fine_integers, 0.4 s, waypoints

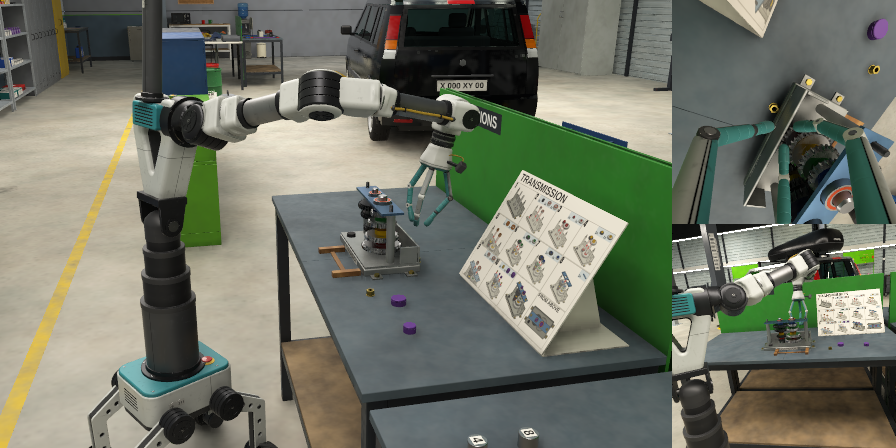R 407 -633 116, -21 14 -97, -81 54 25, 30, tips 0 -22 200, 18 11 200, -19 11 200. Base. Camera -876 -1723 665, 64 70 -32, 74 -67 0
40711,-63260,11645,14169,-26441,-3370,3043,0,-2189,19960,1833,1079,19977,-1888,1069,19981,0,0,0

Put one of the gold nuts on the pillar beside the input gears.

40939,-63712,1660,14910,-25900,-3425,2985,0,-2183,19963,1764,1045,19912,-1890,1060,19987,9,-8,2
